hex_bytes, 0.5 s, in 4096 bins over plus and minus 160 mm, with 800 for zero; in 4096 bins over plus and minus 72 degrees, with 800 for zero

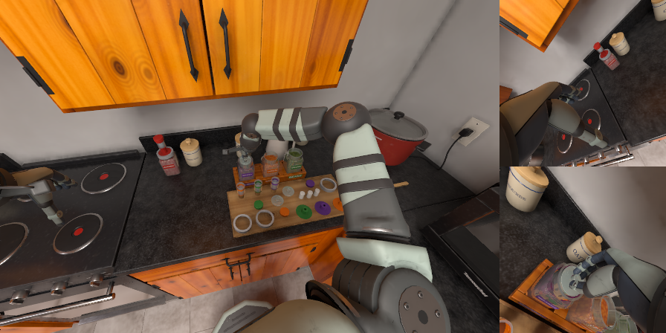R -19 516 535, 0 100 0, -10 0 99, 10, tips 13 27 105, 20 49 105, 5 51 105, -9 36 47. L -388 318 197, 0 100 0, 43 0 -90, 81, tips 13 10 103, 18 -89 104, 3 -89 105, -11 -90 102. Base. Camera 668, 0 73 68, 100 0 0

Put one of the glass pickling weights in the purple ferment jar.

7FF7FF872800800800D2C7F177E82681085D81A80085081A800800800800800800800800800000800800800800800800800800800800800800800800800
